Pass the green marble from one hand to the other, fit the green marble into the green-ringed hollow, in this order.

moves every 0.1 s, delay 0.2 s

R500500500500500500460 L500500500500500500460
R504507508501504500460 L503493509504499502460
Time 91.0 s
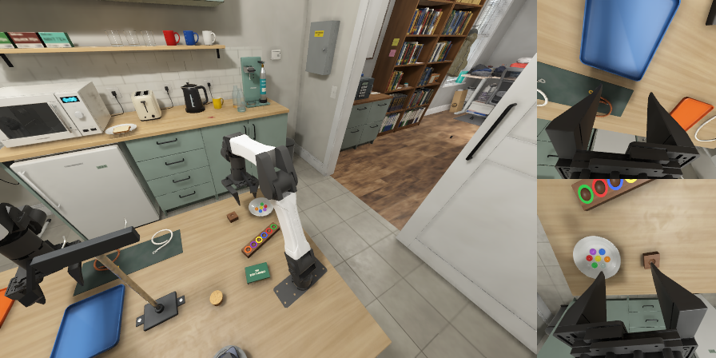C538 R481636387500600499419499441075 L362638300501600500420501441075

R510519519502510499460 L507481523511496505475
R518527533503517499481 L514468538518495508500
R528534547505523499500 L522455552525494511500
R534538556505527499500 L527443562531495513500
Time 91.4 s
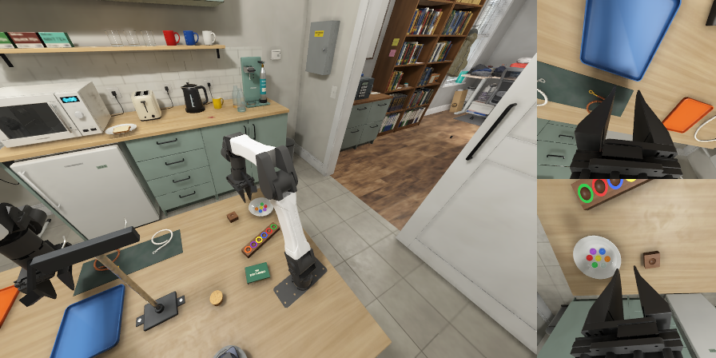C538 R481637388499600500418499443021 L363638301501600501420501440034

R535540559506529500500 L529434565534495514500
R531540551505527500500 L529433564534495513500
R525540536504524499500 L528436561533494512500
R517536522502519499500 L529439560532494511500
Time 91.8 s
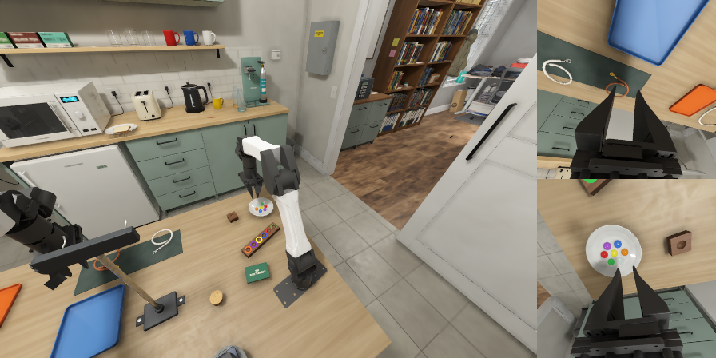C538 R490644401500600503408501462021 L370627314491597520420506440034

R511532509500514498500 L530440560532494511500
R508526501498510498500 L532438561533494511500
R505519498497506498500 L533435563535494510500
L535435564535494509500
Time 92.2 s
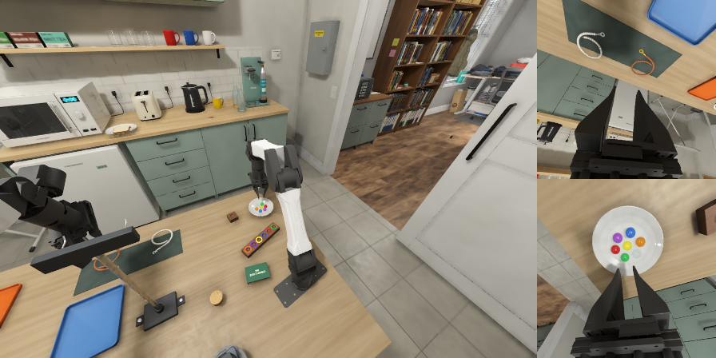C538 R495652407500600505403502477021 L379615328484589542421513441034

L537438563534494508500
L538445557531495506500
L538452549527496505500
L534462538521497503500
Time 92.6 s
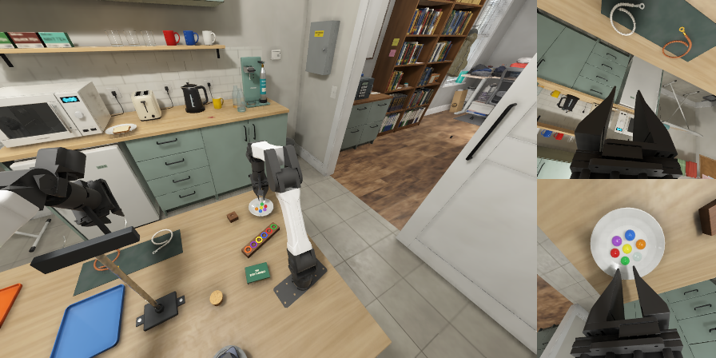C538 R495653407501600504402502479021 L388605340478578559420520443034

L528472526515499502500
L519479518
L510485512
hold
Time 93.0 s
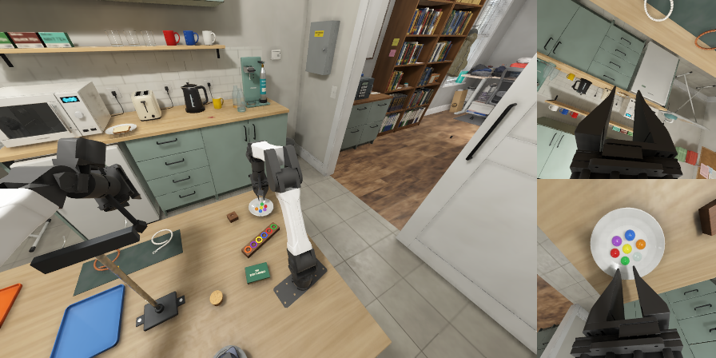C538 R495653407501600504402502479021 L400596351476565572419528448034

hold
R504511500
R504517502498501497500
R504523504498500496500
R504528504497500495500
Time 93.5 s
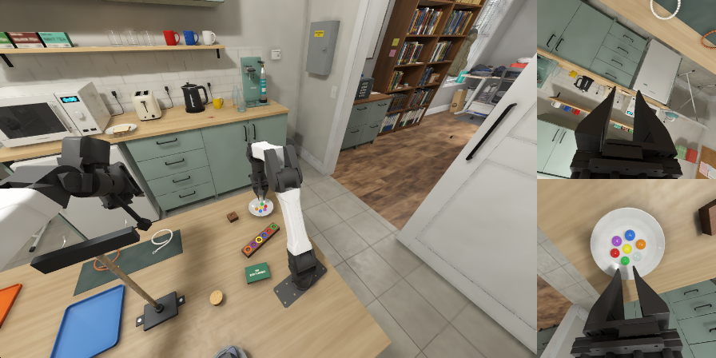C538 R495653407501600504402502479021 L402595352475563573419528449034

R504531504496500495500
R503528503496500496500
R502522502497500497500
R502515502
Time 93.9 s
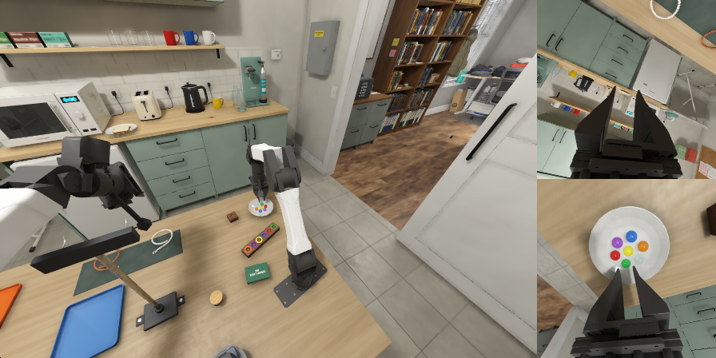C538 R495657407503600502402503479021 L402595352475563573419528448034

R501510503499500498500
hold
hold
R501507503500500499492
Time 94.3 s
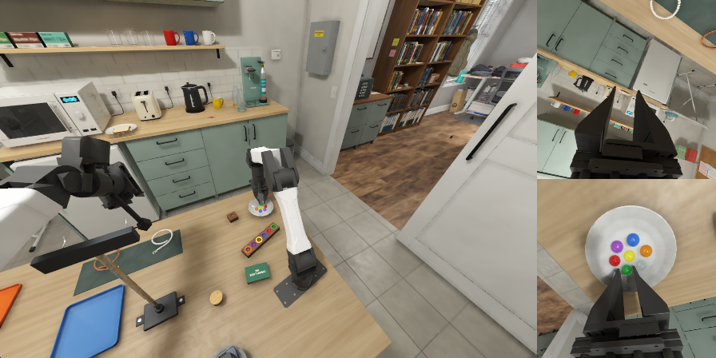C538 R496661407505600500402505479021 L402595352475563573419528448034

hold
R501505503500500499495
R501505503
hold
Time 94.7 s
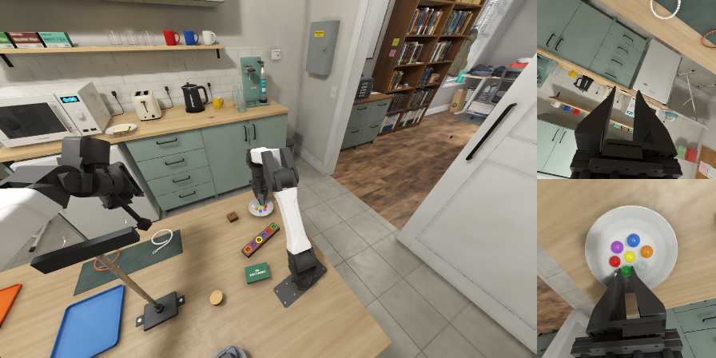C538 R496662407505600499402505479015 L402595352475563573419528448034

hold
R501488498498500500500 L508485514509497501500
R500473493495501501500 L517478522514495502500
R497467490490505505500 L533465527520495502500
R493467487485510510500 L548454529526495502500
R491470484482514515500 L559451523528496501500
R491476480479518518500 L564451515528497500500
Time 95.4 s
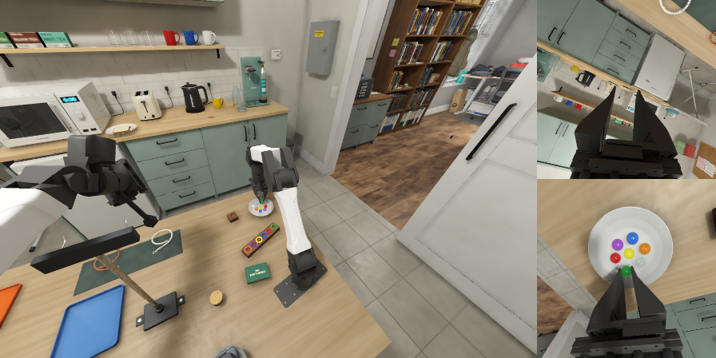C538 R495657407504600498402504479015 L406592355473558577419530449034

R491479474478519519500 L565455505528497498500
R489477470479519520500 L565459494528497496500
R486475468481519521500 L565461487528497494500
R483474466482519522500 L565463482529498492500
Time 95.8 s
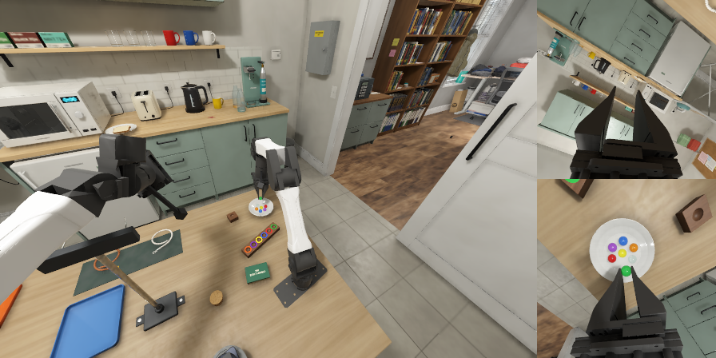C538 R494650404490599486401489492015 L425584359474542587418538457034

R483473462482519521500 L566467479530499489500
R483469460482519521500 L566473476530501486500
R482469461483519521500 L565483475529503483500
R481471462483518521500 L563492475528505480500
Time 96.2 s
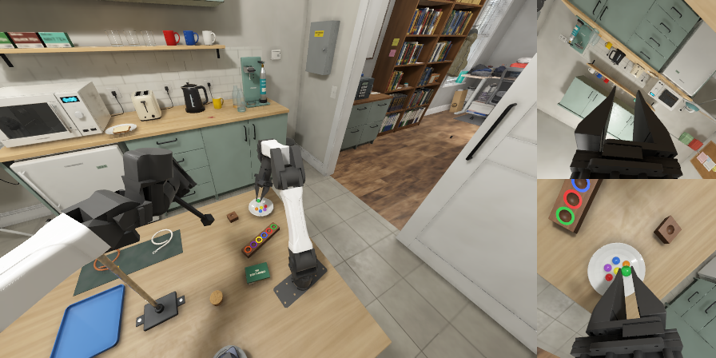C538 R492647396473592473404474509015 L444580354478527594418548467034

R481474462484518522500 L558502480527508478500
R480476464486518522500 L553512485525511477500
R480477465487519523500 L546525493521513478500
R480477465488519523500 L540535500519514478500
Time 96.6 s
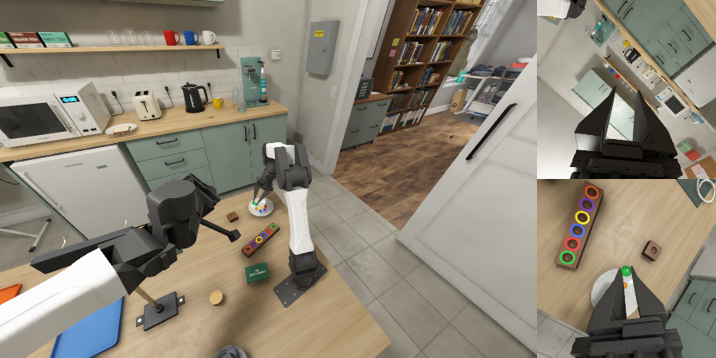C538 R489641385456582464411463526015 L462585347487513598422560482034

R481476465488519523500 L534539506518515479500
R482476465487519522500 L529545511516515479500
R483476466486519522500 L524554512514516481500
R484476468486518521500 L519555511512515483500
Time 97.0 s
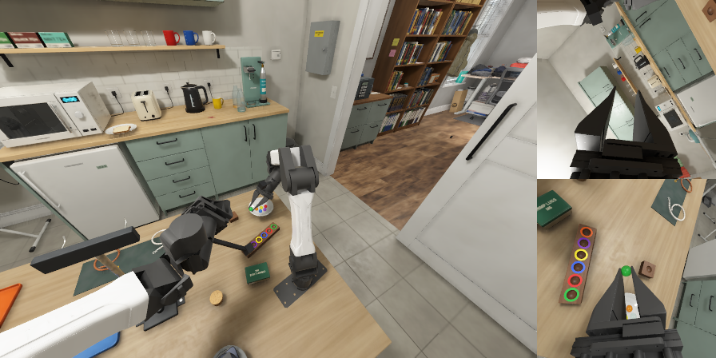C538 R486637374439569461422455544015 L471596347498501600431572498034

R486477471487517519500 L512550511511513484500
R488480475488515516500 L509544510509512486500
R491483480491513513500 L507538508507510489500
R494487486493510510500 L505533506504508493500
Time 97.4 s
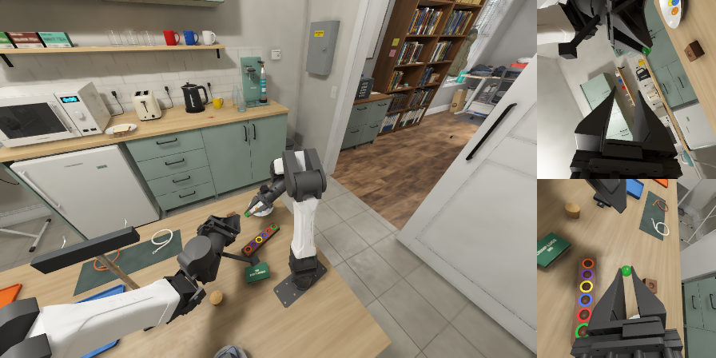C538 R483633363425553461435452560015 L476616350508496600438578508034

R496491491 L502526504502505496500
R498494495498505505500 L500520502500503498500
hold
L498510500
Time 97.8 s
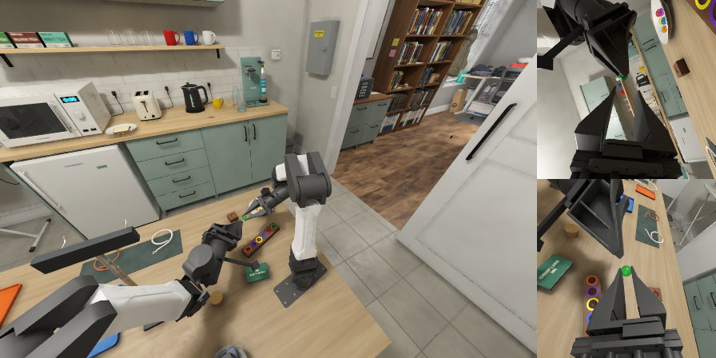C538 R481631358419545463443453568015 L477625352514494599443581514034

hold
hold
L502502508501499499500
L507494515503498498500
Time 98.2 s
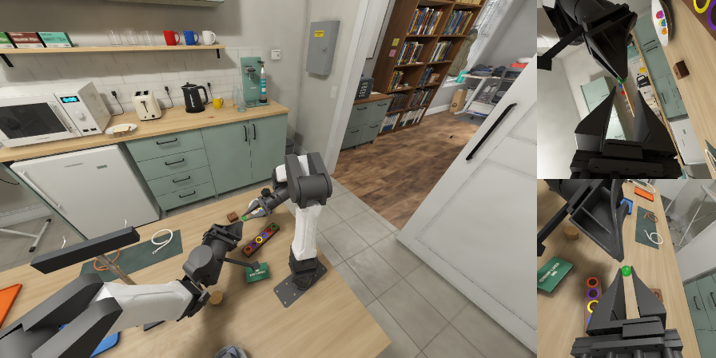C538 R481631357418544463444453569015 L477626352515493599443581515034

L510492520503497497500
L512489523504498497500
L510490520
L506498514
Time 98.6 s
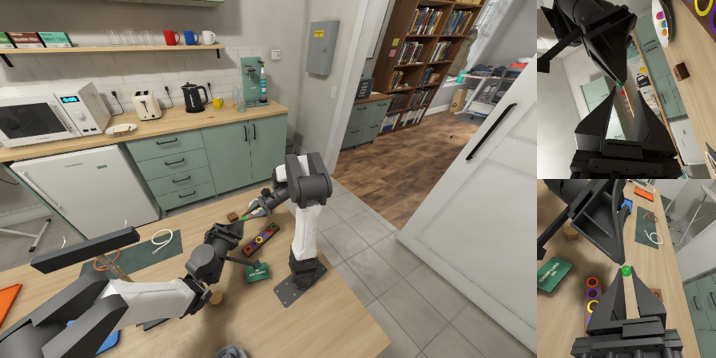C538 R481631357418544463444453569015 L479626354514492599444581515034

L504506509
hold
hold
hold
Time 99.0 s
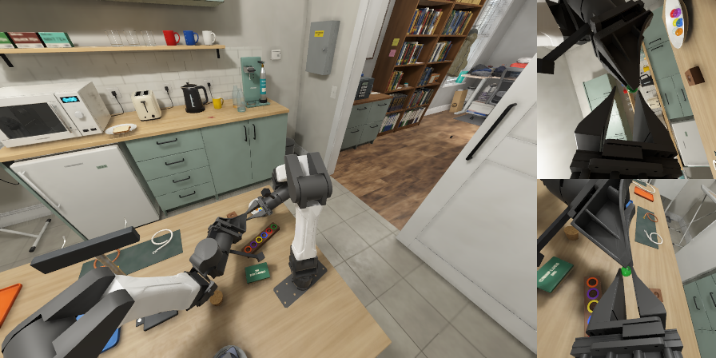C538 R481631357418544464444453569015 L480622358514488598446582518034

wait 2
L502502505499499503500
L502501505499499505500
hold
L502501504
hold
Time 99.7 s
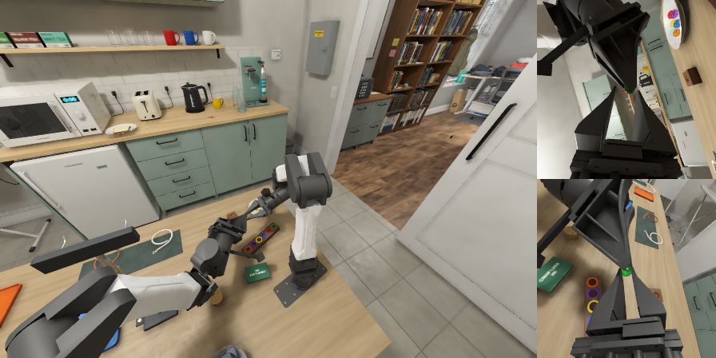C538 R481631357418544464444453569015 L481623358514488598445582517034

L501501503499500503500
hold
hold
hold
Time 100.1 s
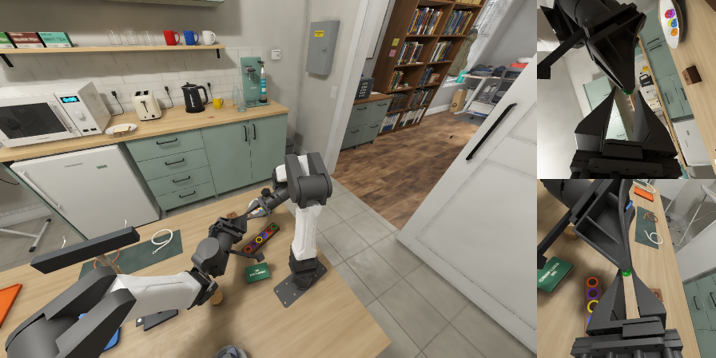C538 R481631357418544464444453569015 L481624358514490598443580517034

hold
L501499501500500501466
L500499500500500500500
hold
hold
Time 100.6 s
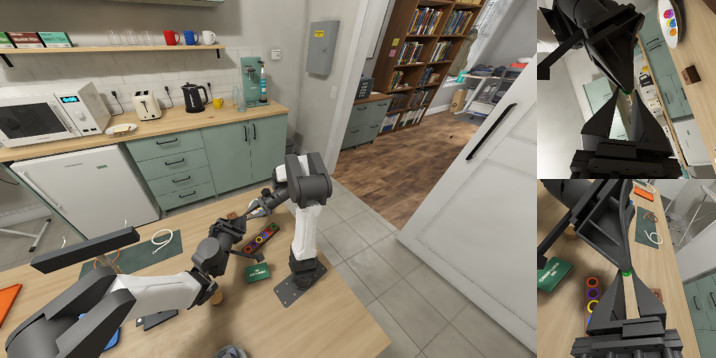C538 R481631357418544464444453569015 L481624358514490599442580516016

hold
hold
R500496501501502502521
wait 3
R506497505501502500539 L498504495497500503500
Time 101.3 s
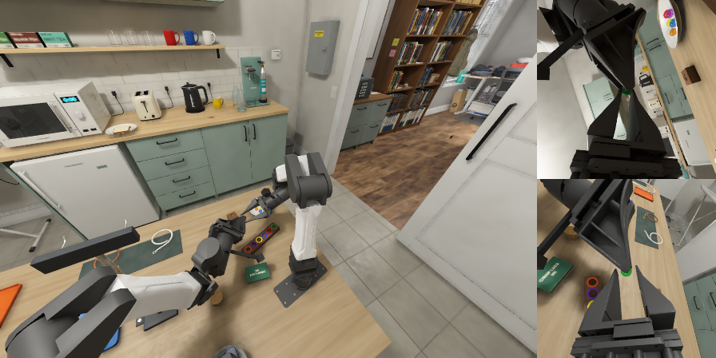C538 R481631357418544464444453569036 L481624358514490599442580516015

R516498510502501497500 L495512485492501509500
R530499520504503495500 L493518475487502516500
R543499532507505493500 L493522465483503522500
R553502541508508491500 L501516464482506526500
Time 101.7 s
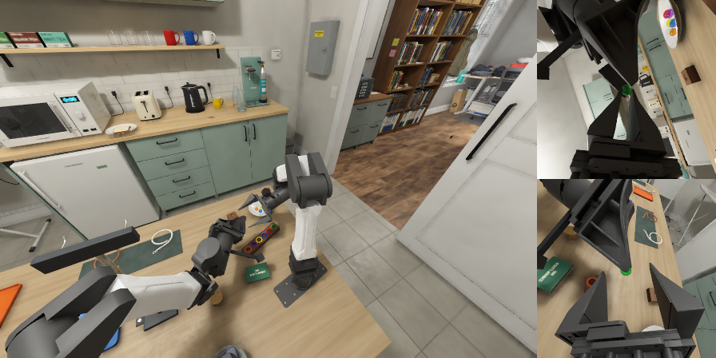C538 R482631358418544465445453569075 L481624358514490599442580516015

R558507544509509491500 L516506467482510528500
R560510543508510490500 L527508474481512529500
R561514542508510490500 L535518482479513531500
R558516539507510491500 L540522492479514531500
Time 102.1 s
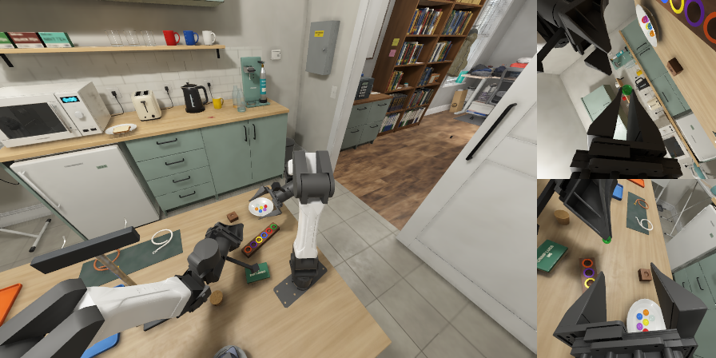C538 R493630369417550476450450570075 L480627351517505598431572509015

R554516535506509492500 L542525497479514531500
R545515528504508493500 L542533501478514531500
R534512521503506495500 L541546504476515533500
R524509514 L539556505474516534500
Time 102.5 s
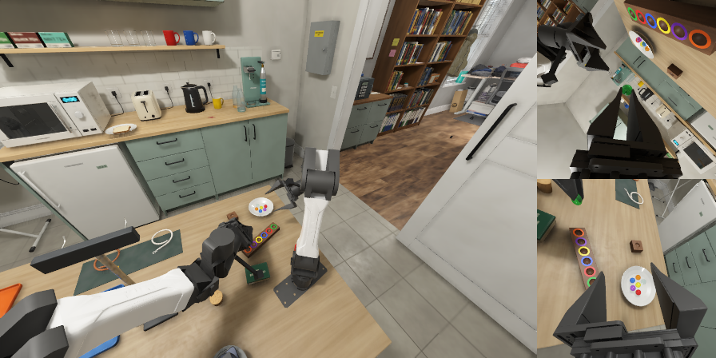C538 R508633381419557491455448572075 L490626349524521595418557508015

L536559505474517534500
L531557508475518530500
L525555510476518525500
L517554513477518519500
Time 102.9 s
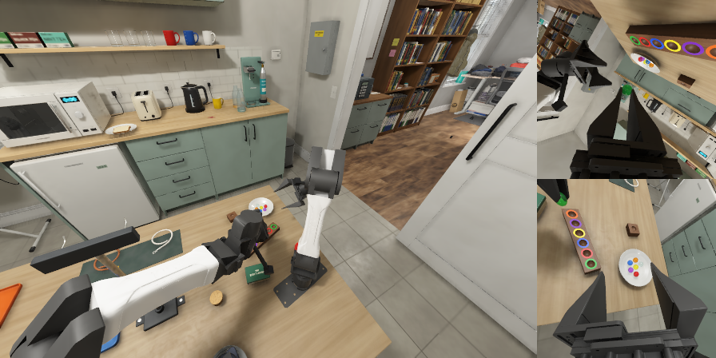C538 R515635386420560497458448574075 L503631354528539588409540511015

L509553518478517513500
L501550521481515508500
R504503502500500499500 L492544527485511504500
L486536526489508502500
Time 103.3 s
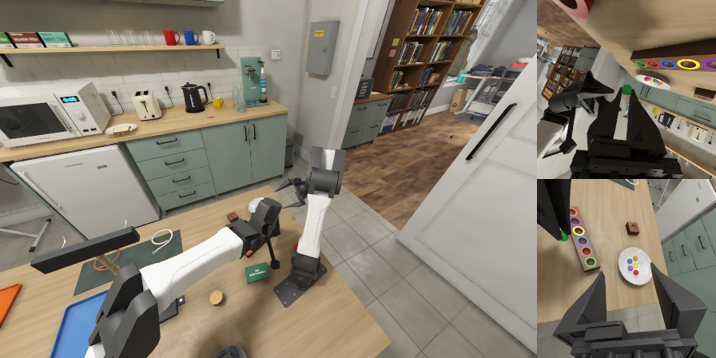C538 R516635386420560497457447574075 L512639360532555577406528519015

L486528522492506501500
L491520515495504500500
L496514509497503500500
L498509504
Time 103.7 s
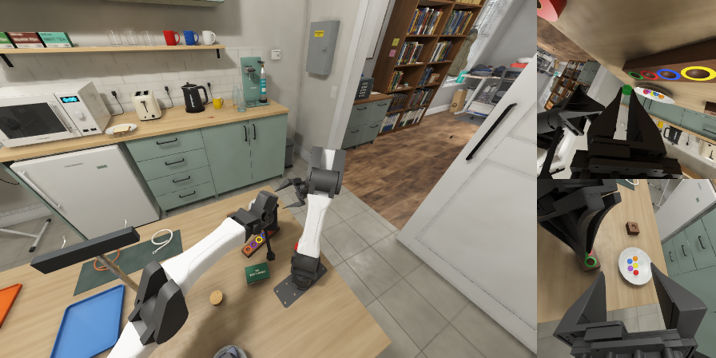C538 R516635386420560497457447573075 L510646370536561570407529523015

L500508501
hold
hold
L499513499
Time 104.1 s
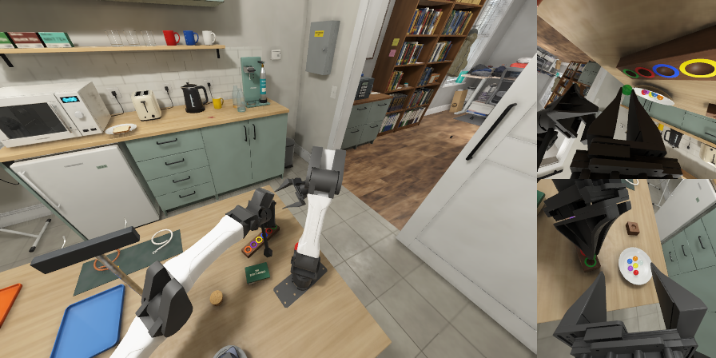C538 R516635386420560497457447574075 L509647372538561570408530524015

hold
hold
L501517500498498498500
L503522500498496496500
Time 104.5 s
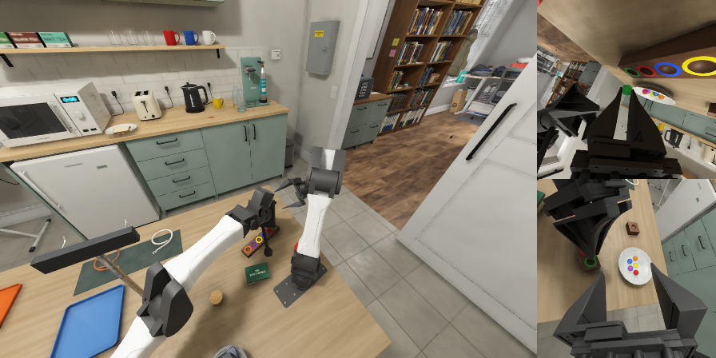C538 R516635386420560497457447574075 L509646372538561569408530524015

L503527500497496495500
L502526498497496496500
L501516498498497497500
L499519496496498499500
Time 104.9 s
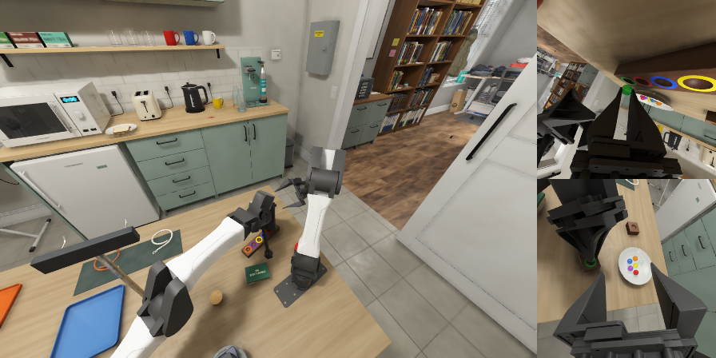C538 R516635386420560497457447574075 L509650372538562569408531523015

L497520495
L495520493495499502500
L495520493
hold
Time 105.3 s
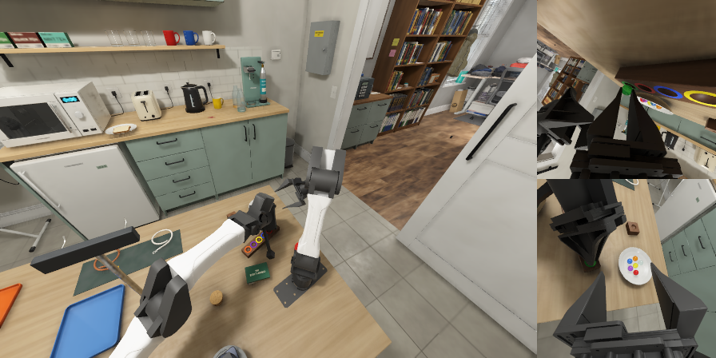C538 R516635386420560497457447574075 L511652373539559571409535521015

hold
L495502493496499501500
L496487493497499500500
L496484493498499500500
L496484493
hold
L497482495
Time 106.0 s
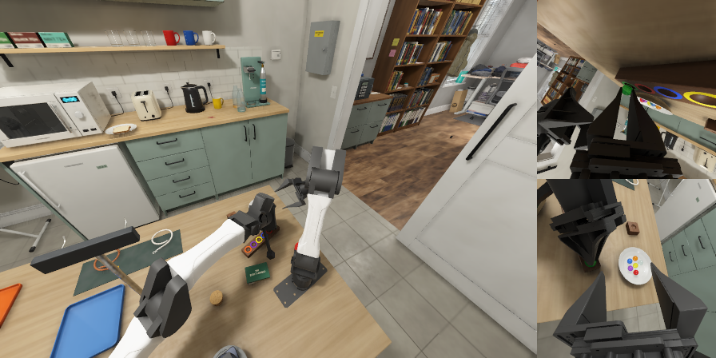C538 R516635386420560497457447574075 L510652373539559570409535521015

hold
hold
hold
L498482497500499499510
L498482497500499499507
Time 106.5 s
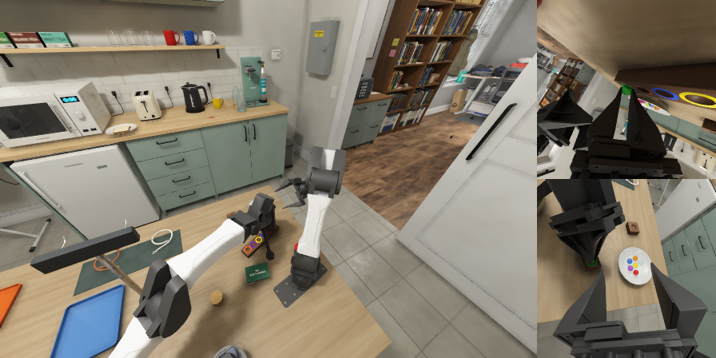C538 R516635386420560497457447574075 L510652372538561570408535520015

hold
hold
L499481498501500499500
L500476500503500498500
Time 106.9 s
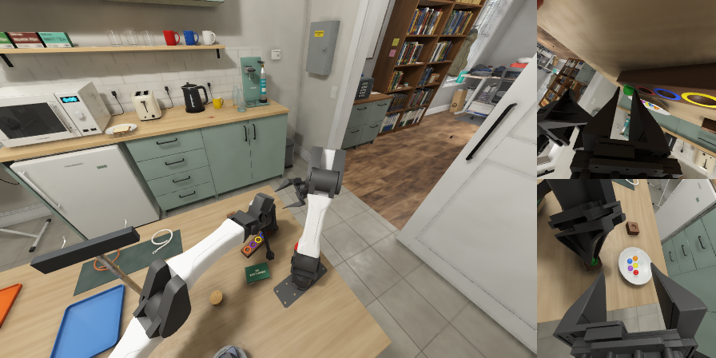C538 R516635386420560497457447574075 L510652372538561570408535520022

L498470497
L493464491501501500500
L488455486500501501500
L483445483499501501500
L483441483500501501540
L485444486501501500540
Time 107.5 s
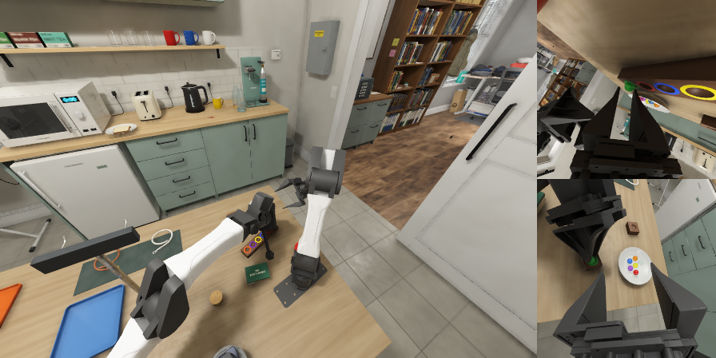C538 R516635386420560497457447574075 L509649371538561570408535520022

L488455489501501500537
L490471492
hold
L493491495499501501500
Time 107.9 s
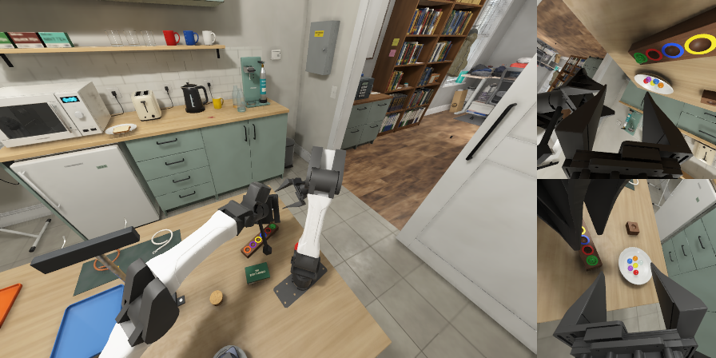C538 R516635386420560497457447574075 L507635369539559571409535521066

hold
hold
hold
hold
